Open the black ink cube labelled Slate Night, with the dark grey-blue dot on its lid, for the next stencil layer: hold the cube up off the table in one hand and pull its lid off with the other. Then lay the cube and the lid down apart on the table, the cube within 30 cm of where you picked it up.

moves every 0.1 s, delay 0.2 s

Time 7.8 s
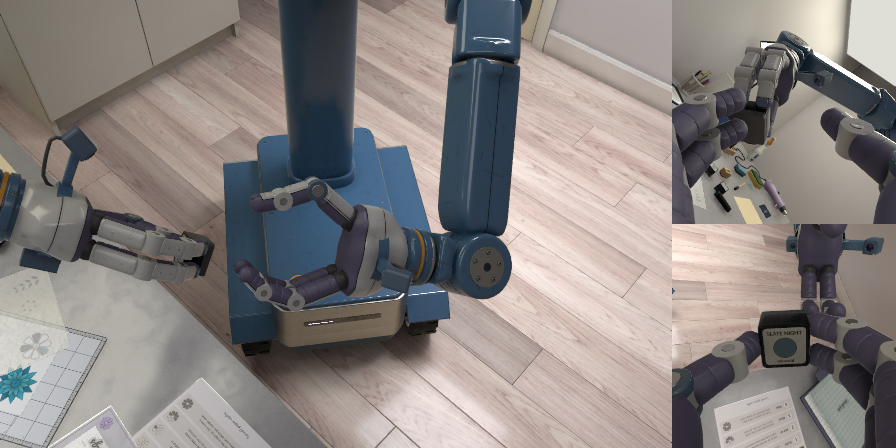C551 R464623343585551512541448425028t500478645i512523646m488523646e421565417 L483622344408463485520424562050t500534645i512467647m488467647e542597424

R502486503502502493500
R500492503
hold
hold
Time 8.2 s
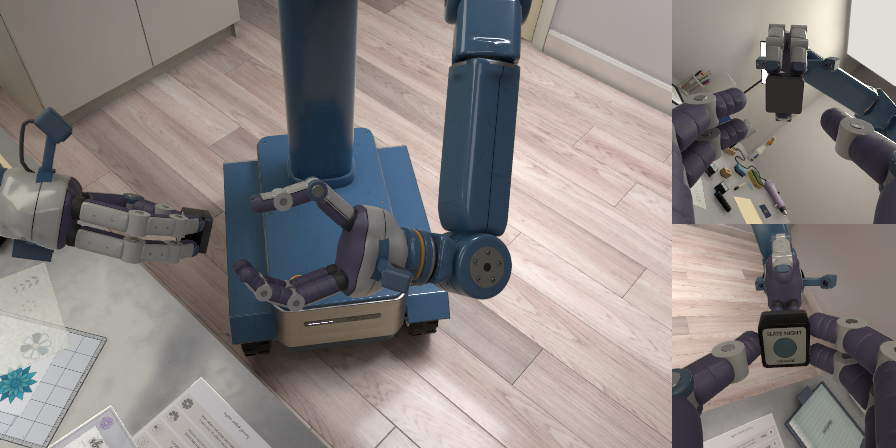C551 R466615342592537512532446422028t500478645i512523646m488523646e420567416 L483622344408463485520424562050t500534645i512467647m488467647e542597424

hold
hold
R500499505 L495499508
L490497507502501500500t500496500i500503500m500503500
R499499504 L482493506502501499500t500498500
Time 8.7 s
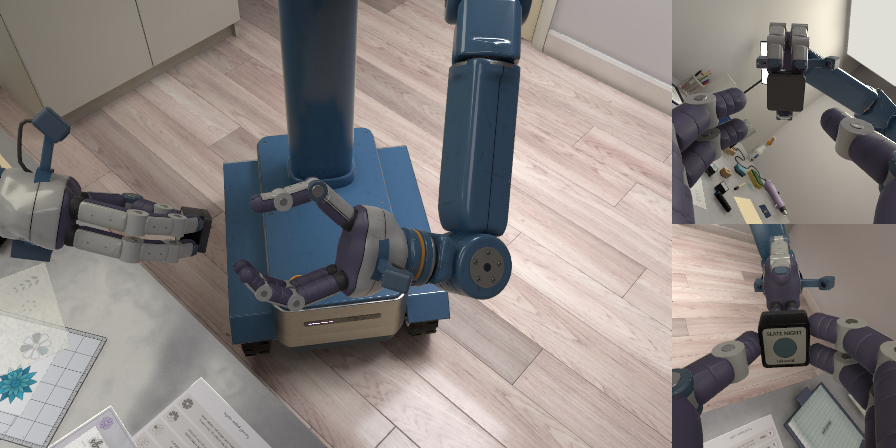C551 R465615342592537512532446422028t500478645i512523646m488523646e420567416 L482622344408463485520424562050t500534645i512467647m488467647e542597424

L477491506502501499500t500495499i500504499m500504499
L480491507t500500501i500501500m500501500
L487494508t500495500i500505500m500505500
R500499504 L495496508t500499500i500501500m500501500
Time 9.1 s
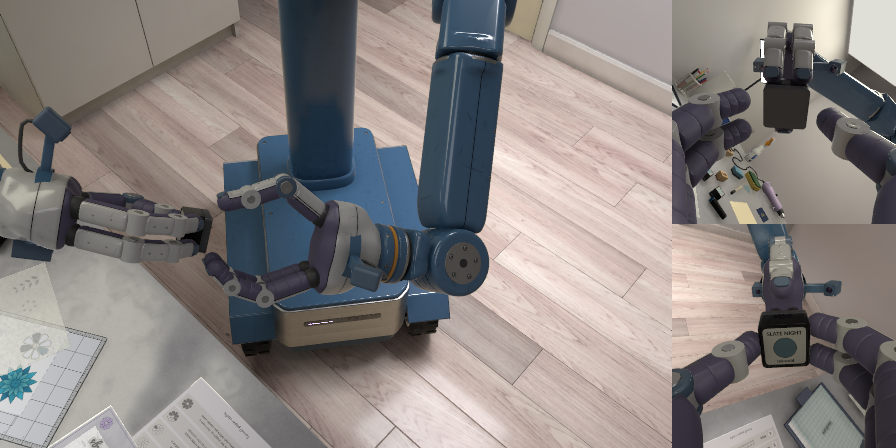C551 R465615342592537512532446422028t500478645i512523646m488523646e420567416 L474618343408464486521423560043t500530645i512470646m488470646e538598424

L498498508t500491498i500507499m500507499
Lt500495500i500504500m500504500
Li500504501m500504501
Lt500503501i500504501m500504501
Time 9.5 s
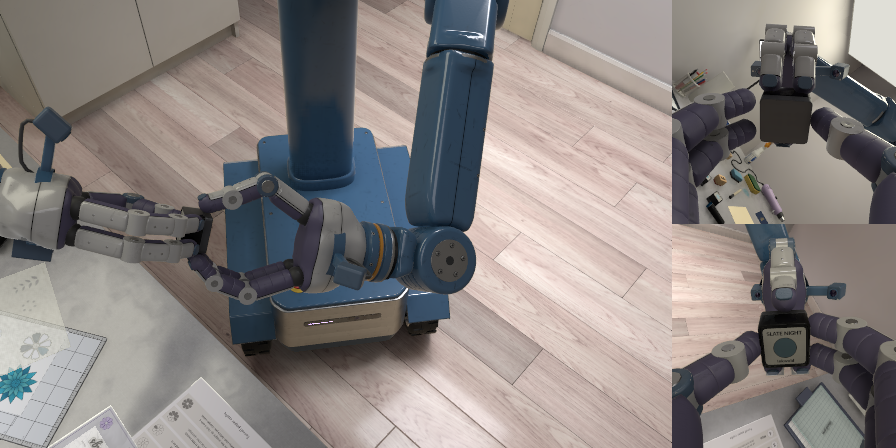C551 R466615342592537512532446422028t500478645i512523646m488523646e420567416 L472617342408464486521423560033t500525645i512474646m488474646e537598425

Li500504500m500504500
Lt500494499i500503499m500503499
Lt500484496i500509497m500509497
L500500511t500477491i500515494m500515494
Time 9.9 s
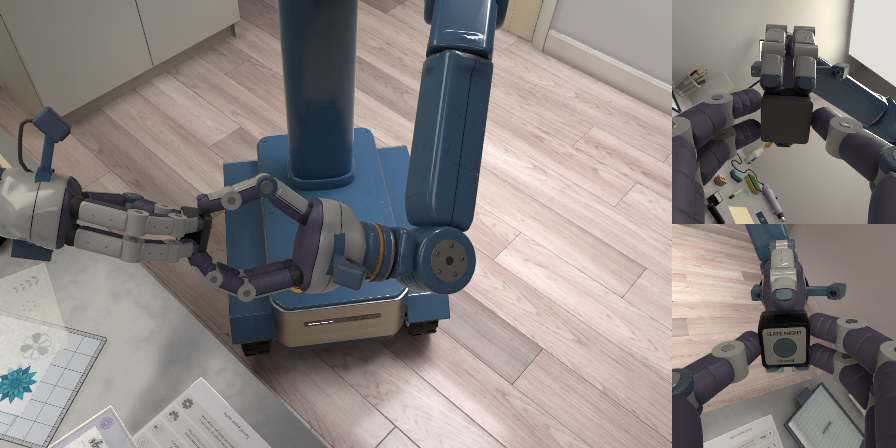C551 R465615342592537512532446422028t500478645i512523646m488523646e420567416 L472617342408464486521423561032t500527646i512477647m488477647e537598425

Lt500478491i500517494m500517494
Lt500479492
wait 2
R496497503 Lt500480492
R491495503
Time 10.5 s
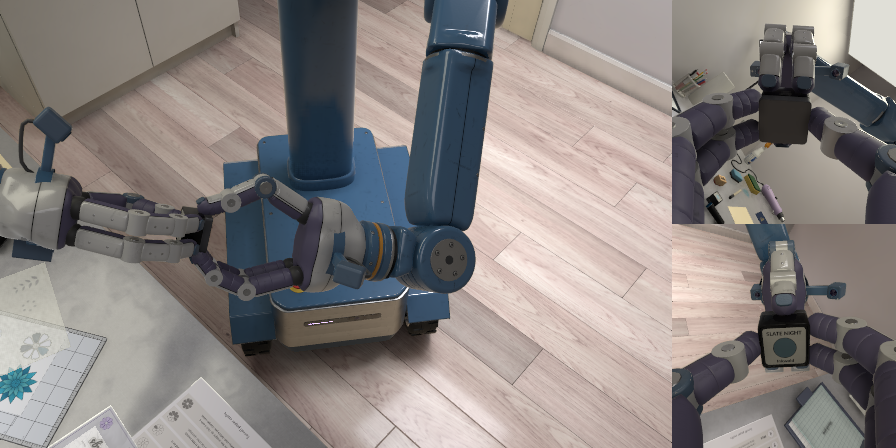C551 R466615342592537512532446422028t500478645i512523646m488522646e420567416 L472617342408464486521423561027t500523645i512478646m488478646e536598425

R484493503 Lt500480493
R479492504
R482493504
R488494505
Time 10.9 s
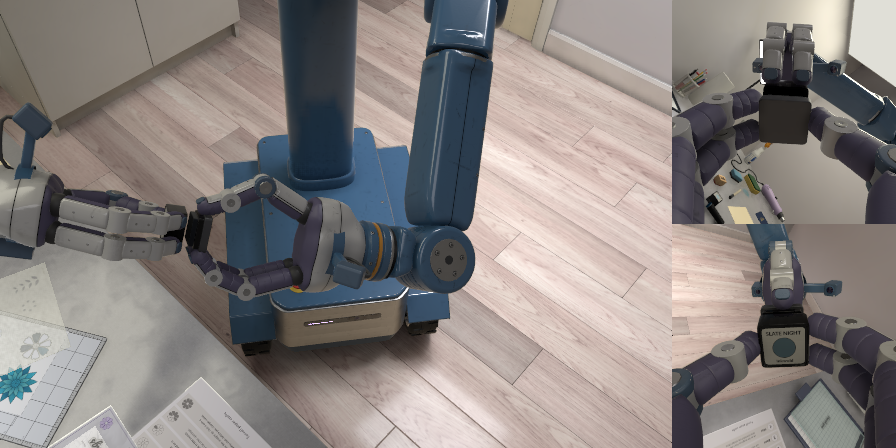C551 R462613341592538512532446422028t500477645i512522646m488522646e419568416 L472617342408464486521423561027t500523645i512478646m488478646e536598425

R495497506t500519493i500485495m500485495
R499499506
hold
hold
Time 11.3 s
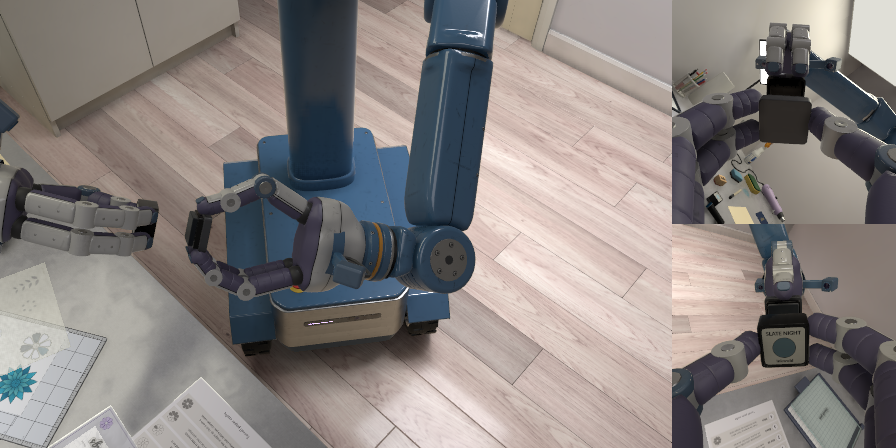C551 R456611341592537512532446422028t500477645i512522646m488522646e416570416 L472617342408464486521423561027t500523645i512478646m488478646e536598425

R499504507501501502500 Lt500481493i500516495m500516495
R497508507502502504500
R495514506503504508500
R493521506503505513500
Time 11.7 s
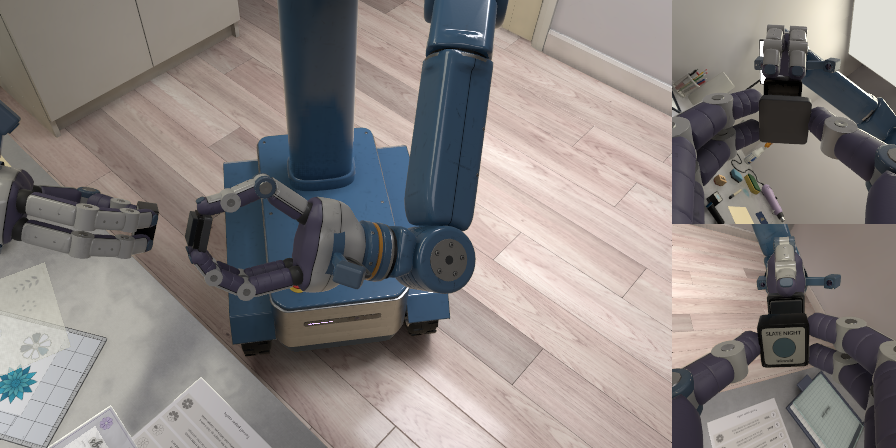C551 R456612341591539512533447422028t500477645i512522646m488522646e416570416 L472617342408464486521423561028t500523645i512478646m488478646e536598425

R491526507503505516500
R490528507502505517500
R490527507501503518500
R491527507500502519500
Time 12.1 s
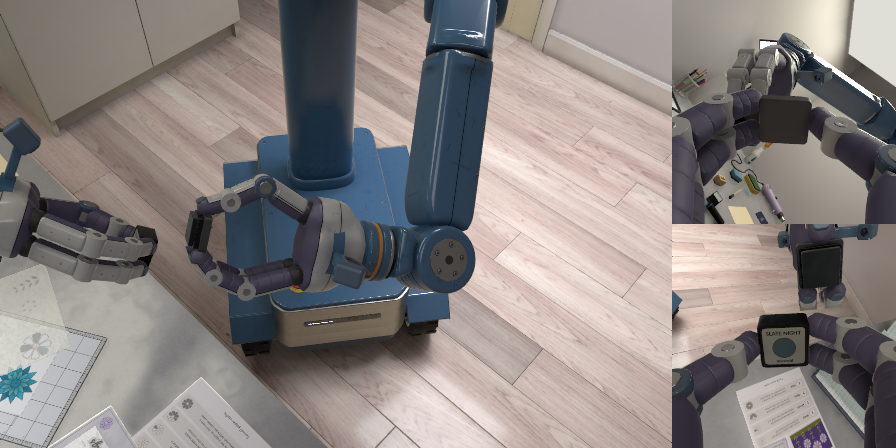C551 R453623342583556509537458417028t500477645i512522646m488522646e416567418 L472617342408464486521423561028t500523645i512478646m488478646e536598425

R491527506499501519500
R491527506499500519500 L501500510
R491526505499499519500
R492526505498498518500
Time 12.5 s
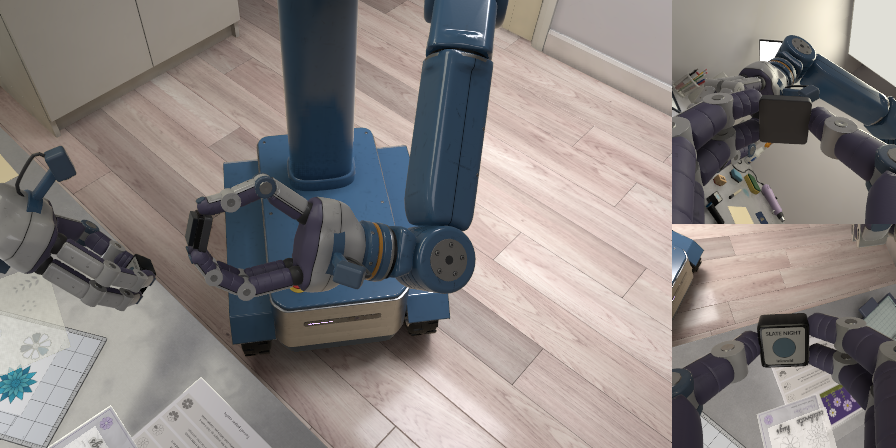C551 R448636343565576507546469417028t500477645i512522646m488522646e417563419 L472617342408464486521423561028t500523645i512478646m488478646e536598425

R492526506497497518500
R492525506497496518500
R492526505497496517500
R492527505497494517500
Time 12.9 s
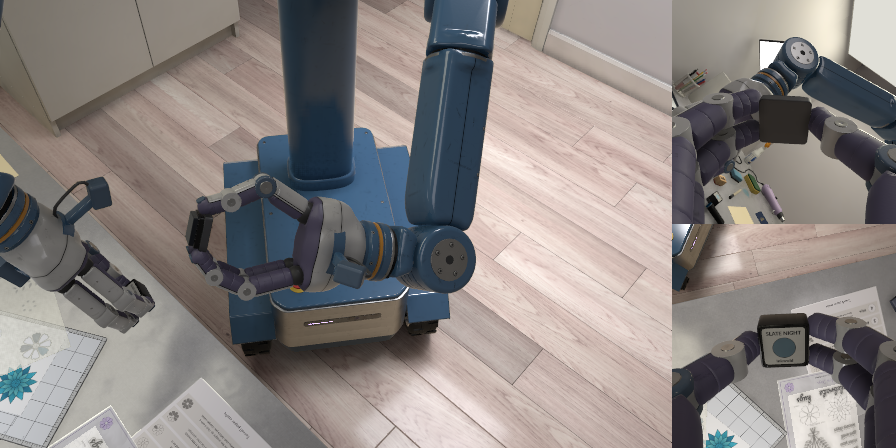C551 R444648344541591506556480420028t500477645i512522646m488522646e422561419 L472617342408464486521423561028t500523645i512478646m488478646e536598425

R491527505496493517500
R492527505496492517500
R492531505496492515500
R492536505496492514500
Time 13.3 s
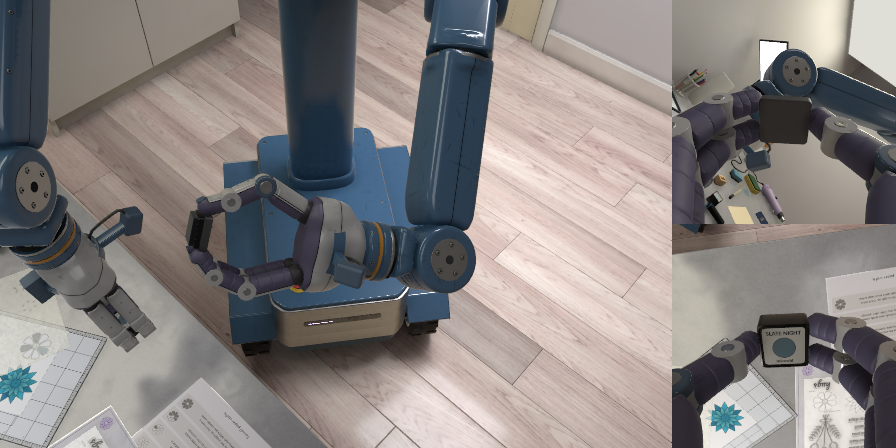C551 R440661344517598504567491426028t500477645i512522646m488522646e428561417 L472617342408464486521423561028t500523645i512478646m488478646e536598425

R494536504498494509500
R497534504
R498523503499500501500
R499513503t500515495i500489497m500489497
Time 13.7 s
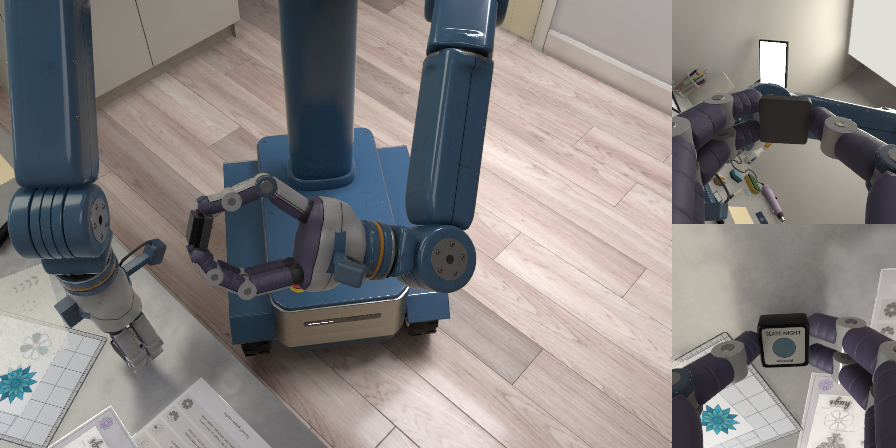C551 R438677345500600501575500434028t500477645i512522646m488522646e434566414 L472617342408464486521423561028t500523645i512478646m488478646e536598425

R499505503t500505499i500496499m500496499
R499501502t500499500i500501500m500501500
Rt500497500i500503500m500503500
R499499503t500496500i500505500m500505500
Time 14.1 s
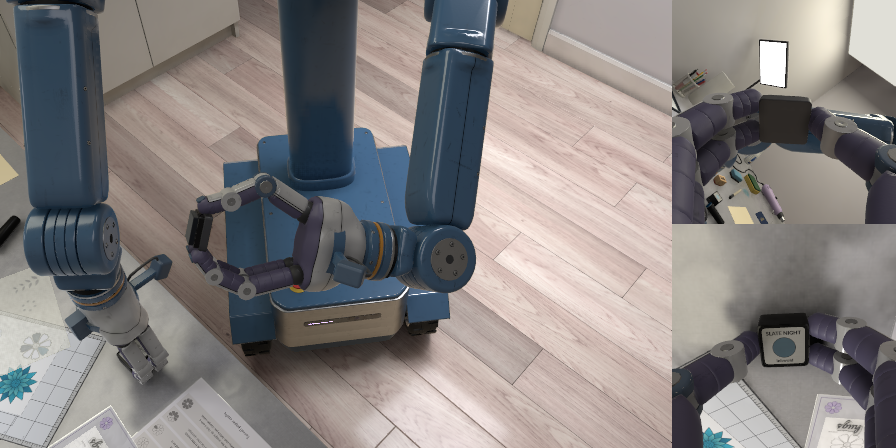C551 R438683345500600500575500434029t500477646i512523646m488523646e434571412 L472617343408464486521423561028t500523645i512478646m488478646e536598425

hold
Rt500497500i500502500m500502500
R499497503t500496500i500503500m500503500 Lt500483494i500513496m500513496
R499492503 Lt500486495i500510497m500510497
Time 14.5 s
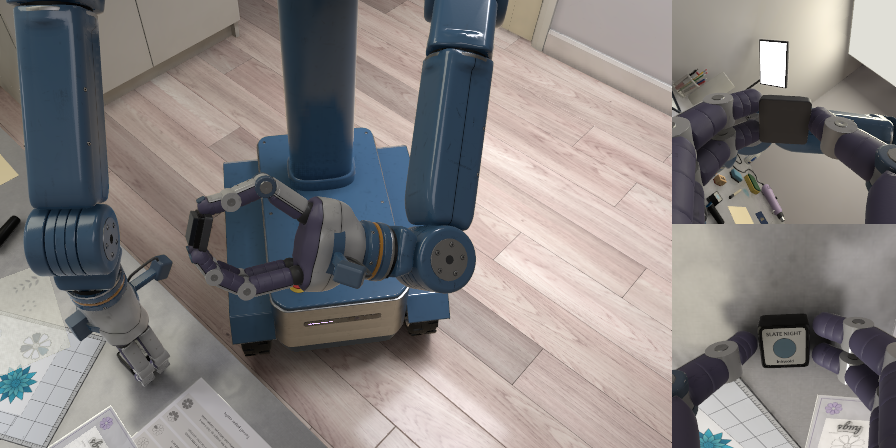C551 R438683345500600500575500434038t500473646i512528646m488527646e434571412 L472617342408464486521423561028t500523645i512478646m488478646e536598425

R499484502 Lt500489497i500508498m500508498
R500470502501501499500t500499500 Lt500490497i500507498m500507498
R501458502501503497500t500499500m500501500 Lt500492497i500507498m500507498
R503455502502506492500 Lt500492498i500506499m500506499
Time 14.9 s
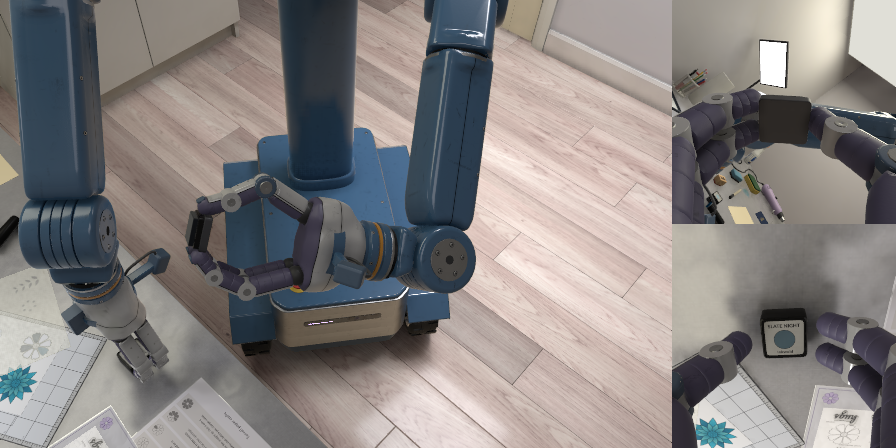C551 R438680345500600500575500434043t500469646i512530646m488530646e434569413 L472617342408464486521423561028t500523645i512478646m488478646e536598425

R505456502504508488500 Lt500493498i500507498m500507498
R507462501505508485500
R508471501505508484500
R508474501505507483500 Li500506498m500506498
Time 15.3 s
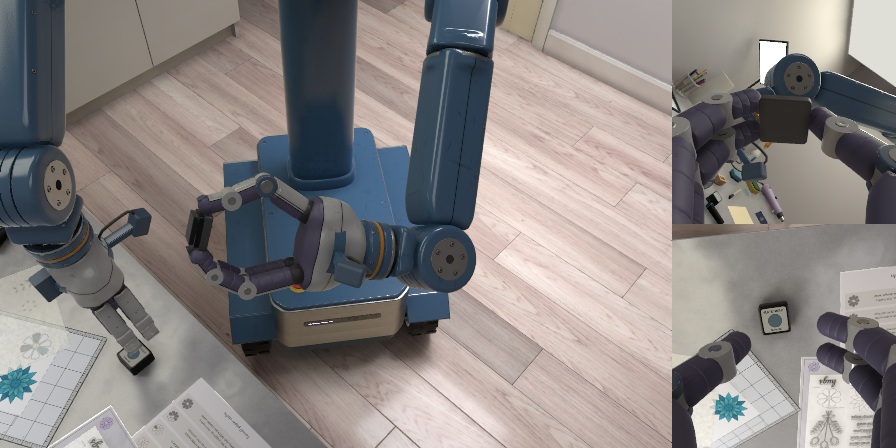C551 R440659345514599504568493427044t500469646i512530646m488530646e430560417 L472617343408464486521423561029t500524645i512478647m488478647e536598425

R508475501504506483500
R507475500503506483500
R508473500503505482500
R507473500503504482500
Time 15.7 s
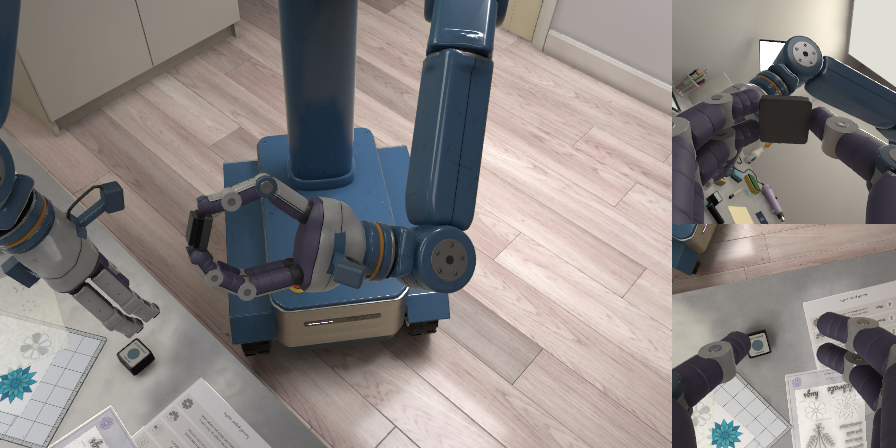C551 R445648345539592508558482420045t500469646i512530646m488530646e425560418 L472617342408464486521423561029t500524645i512478646m488478646e536598425

R507472500502503482500
R507471500501502481500
R506470500500501481500 Lt500491497i500507498m500507498
R505470500500500481500
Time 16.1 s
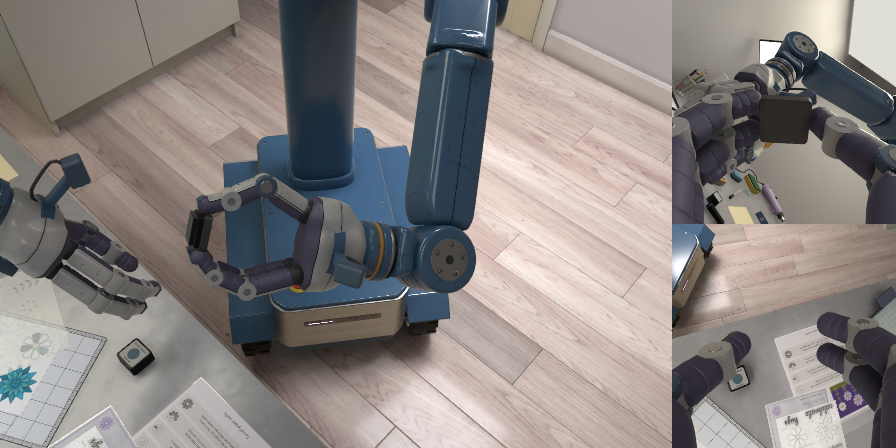C551 R449637343560579509548473417045t500469646i512530646m488530646e420562419 L472617342408464486521423561029t500524645i512478646m488478646e536598425

R505468501499499481500
R505468501498499481500
R506469502497498482500
R514475504496498484500
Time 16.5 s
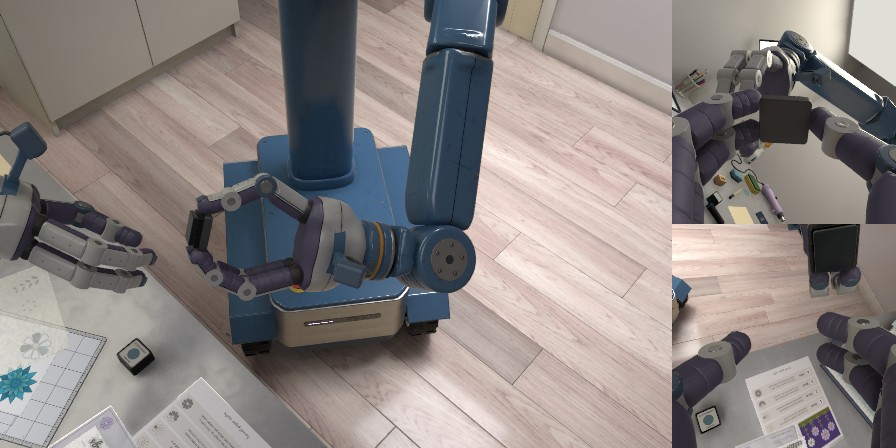C551 R452624342580559510539460417045t500469646i512530646m488530646e416566418 L472617342408464486521423561029t500524645i512478646m488478646e536598425

R523484506496498486500
R527495506
R526505506499500497500
R519507506
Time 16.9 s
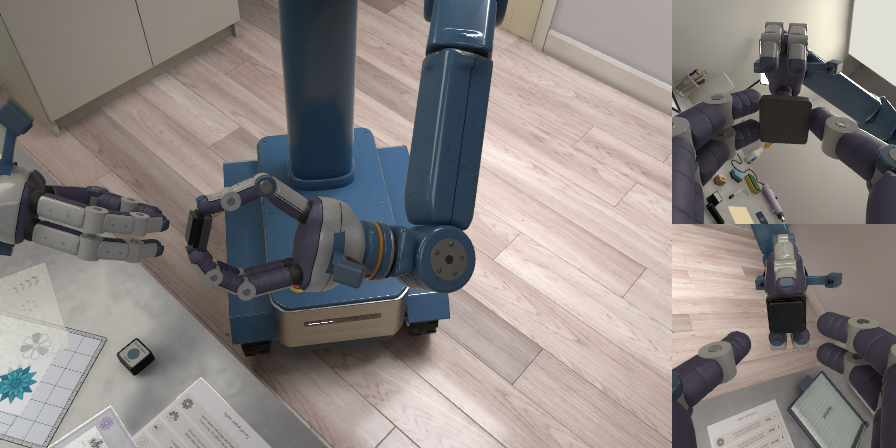C551 R460612341592538511531447421045t500469646i512530646m488530646e417568417 L472617343408464486521423561029t500524645i512478646m488478646e536598425

R511504505t500505500i500495500m500495500
R505502504
R502500504t500505500i500495500m500495500
Rt500505500i500495500m500495500
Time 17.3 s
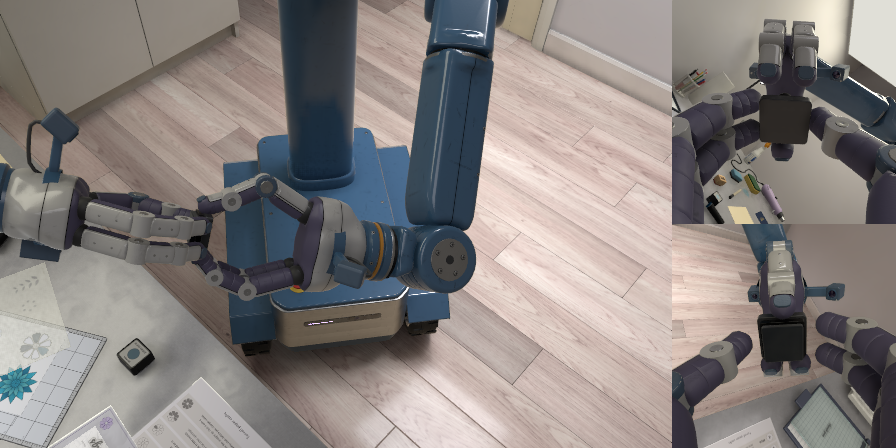C551 R467615342592536511530446422040t500471646i512528646m488528646e420566416 L472617342408464486521423561029t500524645i512478646m488478646e536598425

Rt500505500i500495500m500495500
Rt500503499i500498500m500498500
Rt500509497i500495498m500495498
Rt500514495i500490497m500491497 Lt500493498i500506499m500506499
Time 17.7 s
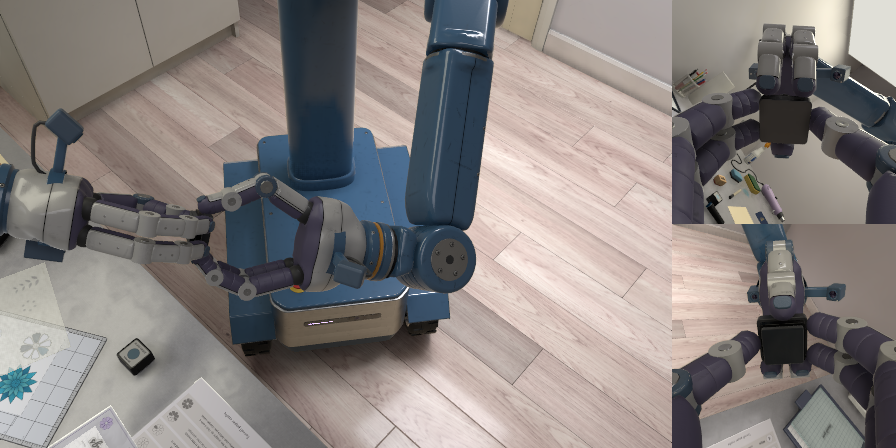C551 R468615342592536511530446422031t500475646i512523647m488523647e421566416 L472617342408464486521423561029t500524645i512478646m488478646e536598425

Ri500491497 Lt500498500i500502500m500502500
Rt500513496i500490498m500491498 Lt500501500i500499500m500499500
Ri500490497 Lt500503500i500497500m500497500
hold
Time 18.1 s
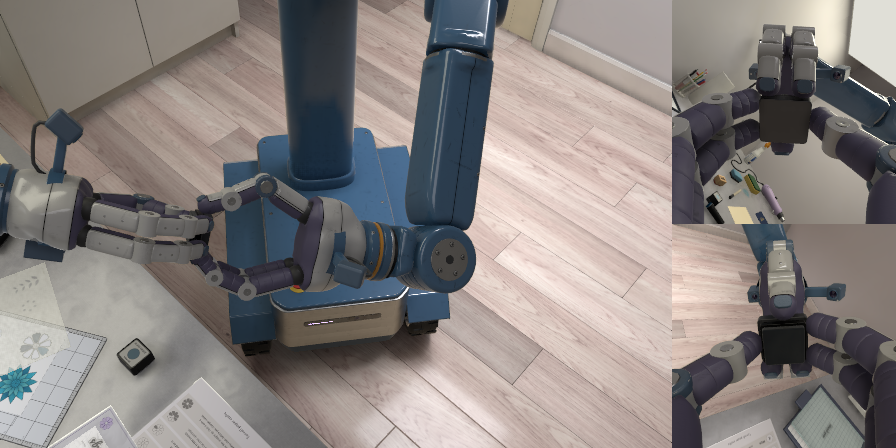C551 R468615342592537511530446422028t500477645i512522646m488522646e421566416 L472617342408464486521423561030t500525646i512477647m488477647e536598425

Rt500512496 Lt500502500i500498500
Ri500491497 Li500498500m500498500
Rt500511497
R498499504t500510497i500492498m500492498 L501501510t500505500i500494500m500494500
R494498504500501501500 L505503510t500512500i500488500m500488500
R489499505501501503500 L512506510
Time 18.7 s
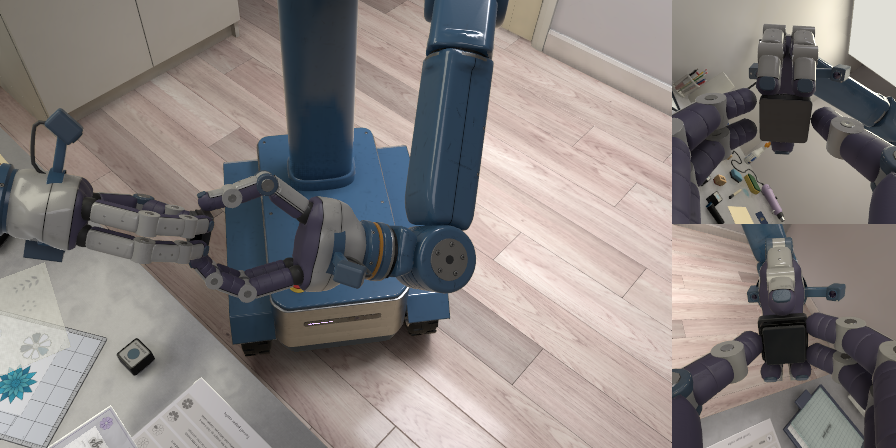C551 R468615342592537511530446422028t500477645i512522646m488522646e421566416 L472617343408464486521423561037t500528646i512473647m488473647e536598425

R487507508503502507500t500510497m500493498 L522510512
R487518512506502511500 L531514513
R488524516506502514500t500509497 L534516513i500499500
R487527517506503516500 L533517513
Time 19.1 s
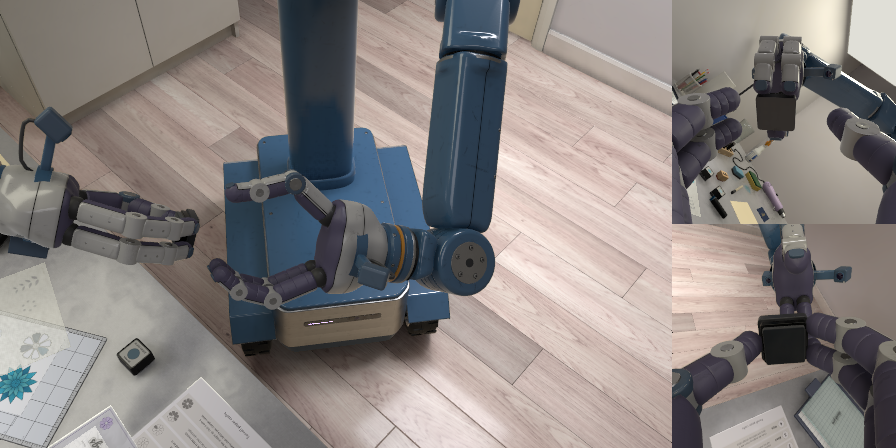C551 R463618343590543511533451419028t500477645i512522646m488522646e419565417 L479619343408464486521424561059t500539646i512463647m488463647e539597424

R485528518505502518500 L525513512
R483528518504501518500i500493498 L515509510
R481527519504501518500 L506505509
R480527519503500518500
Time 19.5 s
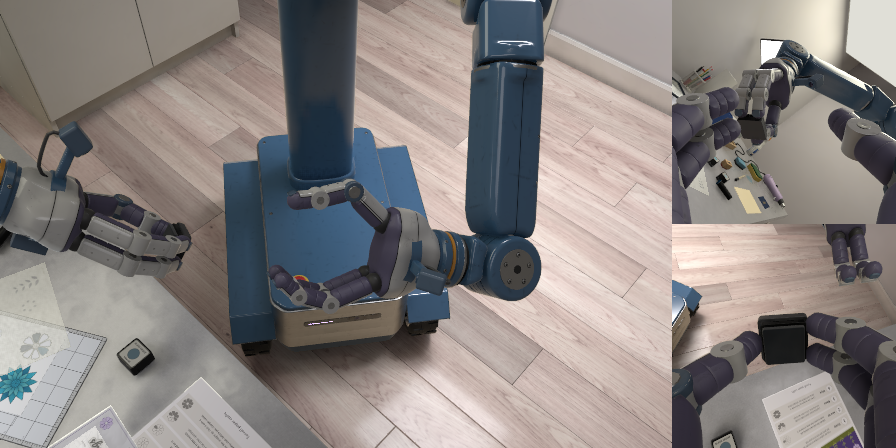C551 R458629349579560513540465415028t500477645i512522646m488522646e417560420 L491624345408464486521423561060t500539646i512462647m488462647e547597424

R479526518501499519500 L500501507
R478526518500499519500
R478524518500498518500
R477523518499497518500
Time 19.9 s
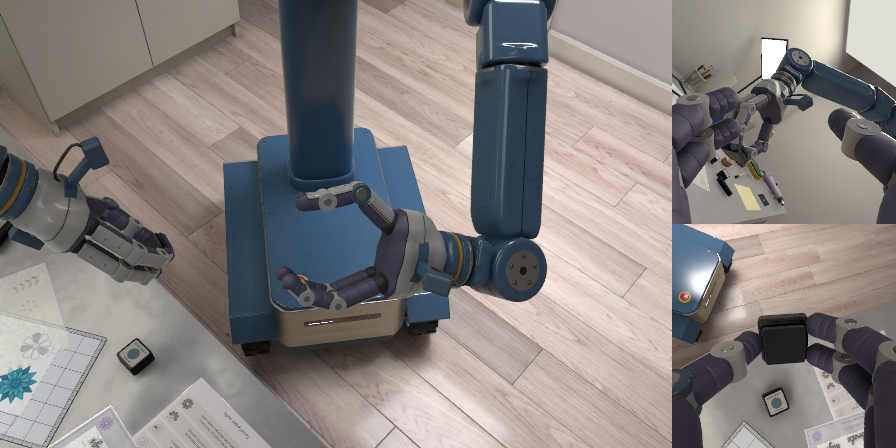C551 R448644357558580515548481415028t500477645i512522646m488522646e416557423 L493625346408464486521423560060t500539646i512462647m488462647e548597424

R475523517497496518500
R475521516497495517500
R475521516496494517500
R476520515494493517500
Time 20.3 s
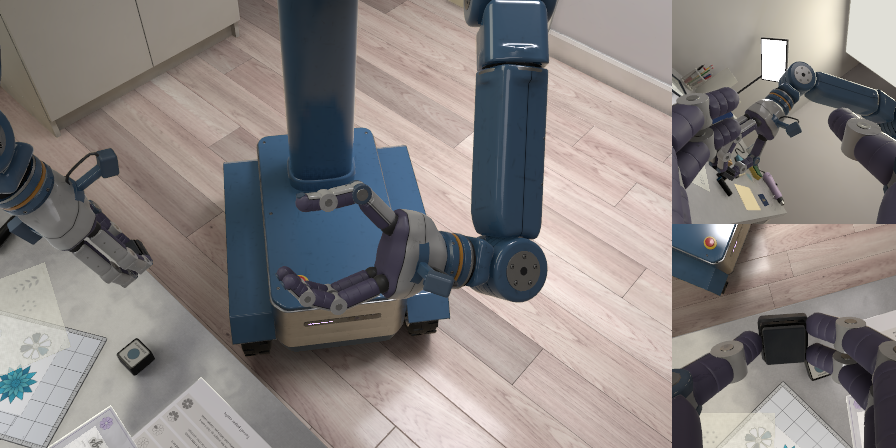C551 R438655363535593515556492418028t500477645i512522646m488522646e414554426 L493625346408464486521423560060t500539646i512462647m488462647e548597424

R476520514493492515500
R477520514493491514500
R480522512492490511500
R485526511491490509500
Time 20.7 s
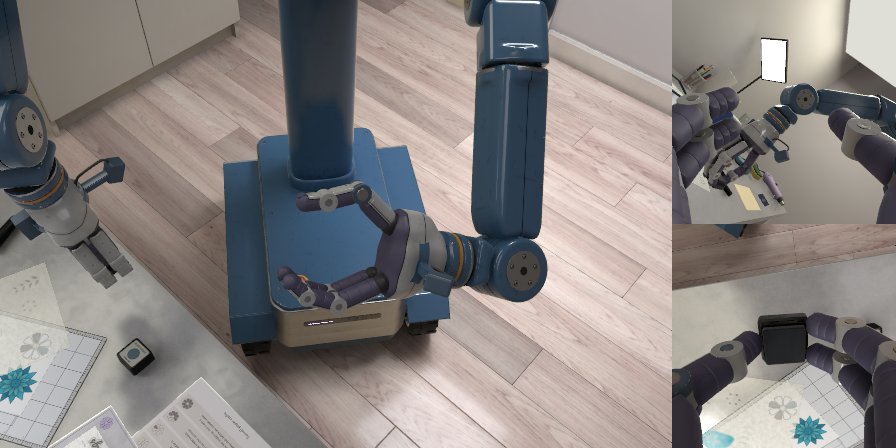C551 R427665368512599508566498425028t500477645i512522646m488522646e412552428 L493625346408464486521423560060t500539646i512462647m488462647e548597424

R490530508494493505500
R495531505
R497522504
R498513504500500501500t500507498i500494498m500494498
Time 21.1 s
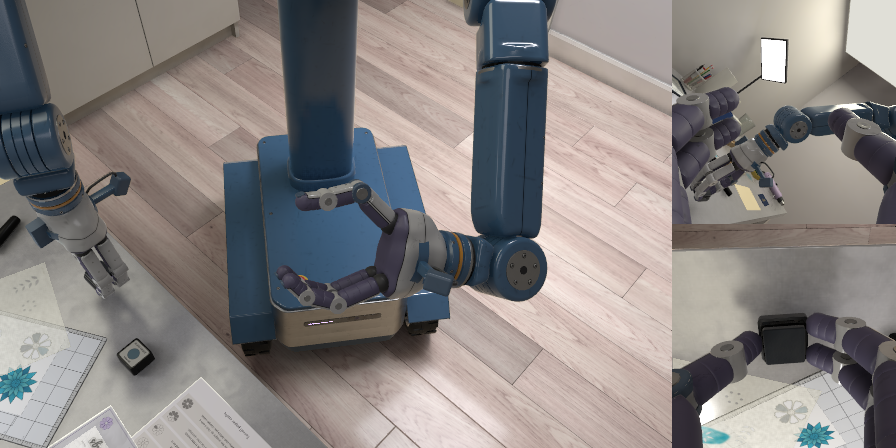C551 R422677371502600499575498434028t500477645i512522646m488522646e410554427 L493625346408464486521423561060t500539646i512462647m488462647e548597424

R498505504t500502499i500498499m500498499
Rt500499500i500501500m500501500
Rt500497500i500503500m500503500 L499501507
R498499503t500495500i500505500m500505500
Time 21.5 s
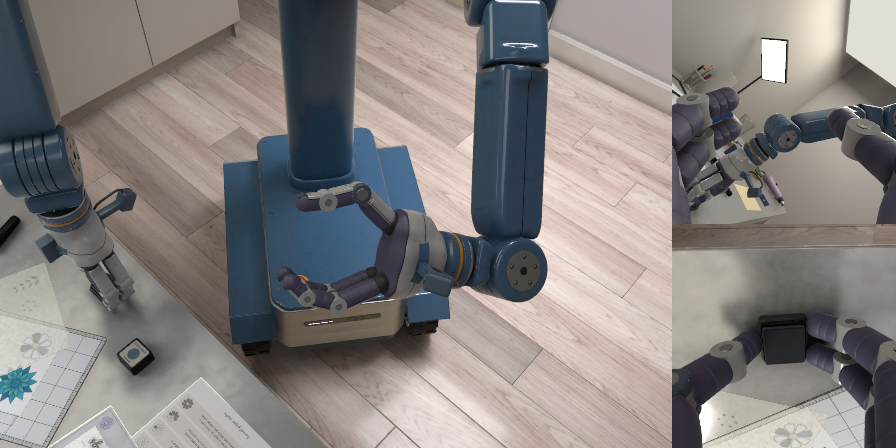C551 R422683371501600499575498434030t500476645i512523646m488523646e411559424 L493625346408464486521423561060t500539646i512462647m488462647e548597424

Rt500495500i500505500m500505500
Rt500495500
R498498504t500492500i500506500m500506500
R498493504t500486500i500510500m500510500
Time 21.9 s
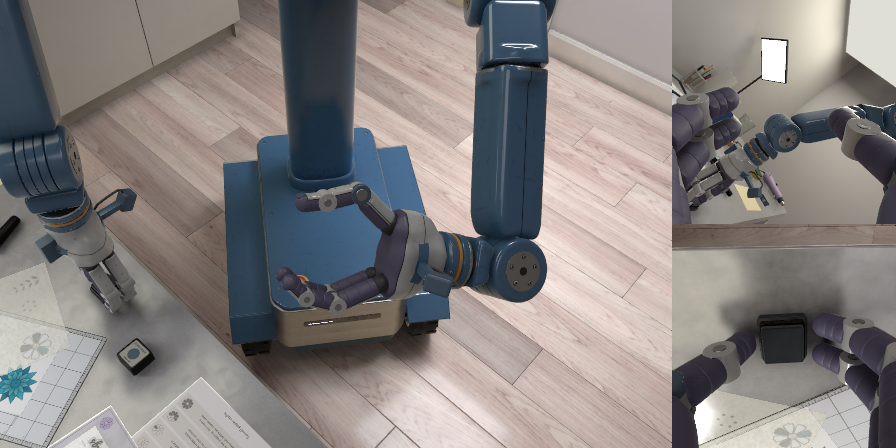C551 R422683371501600499575498434039t500471645i512528646m488528646e411559424 L493625346408464486521423560060t500539646i512462647m488462647e548597424

R498486504t500490500
R498475506t500496500
R499467510
R500464515t500501500
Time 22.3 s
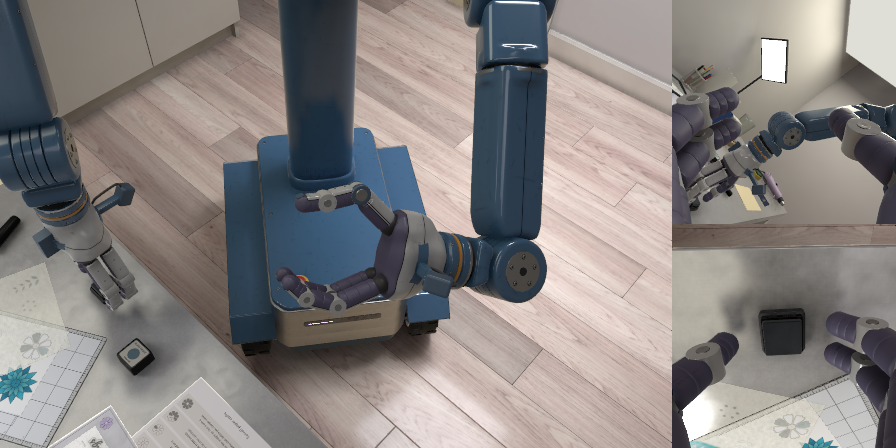C551 R422680371501600499575498434059t500460645i512536646m488536646e411557425 L493625346408464486521423560060t500539646i512462647m488462647e548597424

R500468520
R499476519
R499486514
R498494508
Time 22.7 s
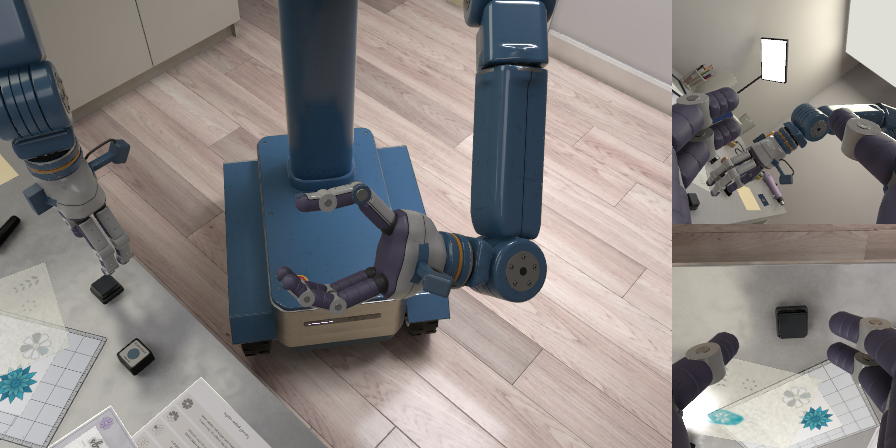C551 R423665376501600498575498434061t500460645i512538646m488538646e406548435 L493625346408464486521423560060t500539646i512462647m488462647e548597424

hold
hold
hold
hold
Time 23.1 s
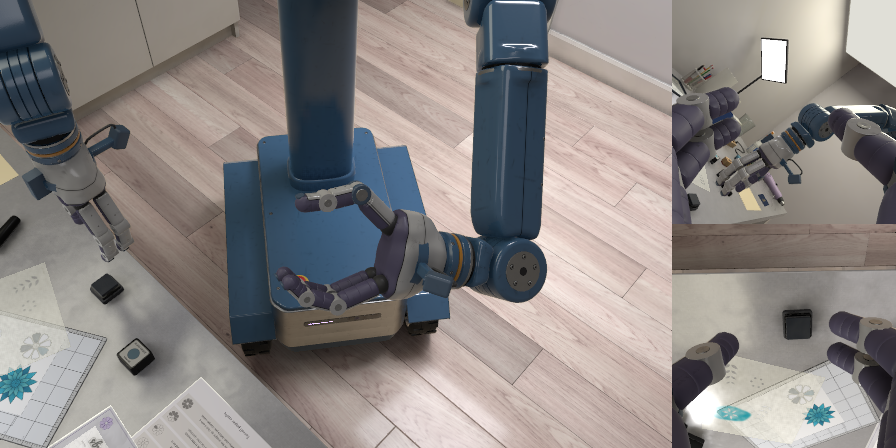C551 R423663378501600499575498434061t500460645i512538646m488538646e404546438 L493625346408464486521423560060t500539646i512462647m488462647e548597424

hold
hold
hold
hold
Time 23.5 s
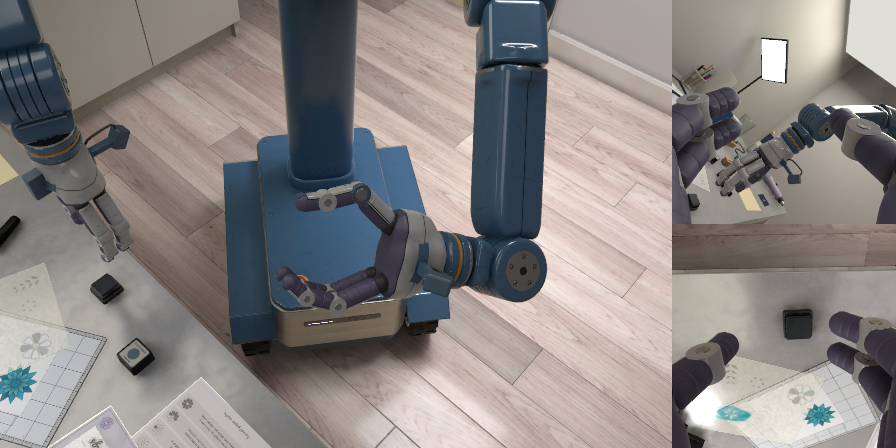C551 R423663378501600499575498434061t500460645i512538646m488538646e404546438 L493625346408464486521423561060t500539646i512462647m488462647e548597424

hold
hold
hold
hold
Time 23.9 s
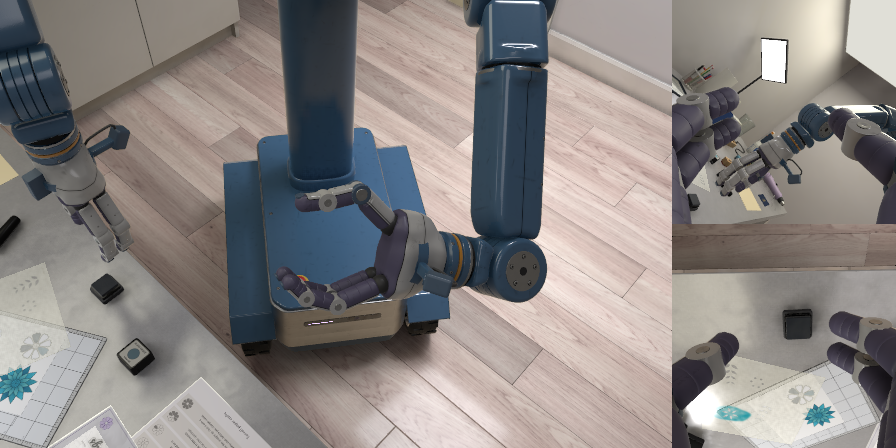C551 R423663378501600499575498434061t500460645i512538646m488538646e404546438 L493625346408464486521423560060t500539646i512462647m488462647e548597424

done
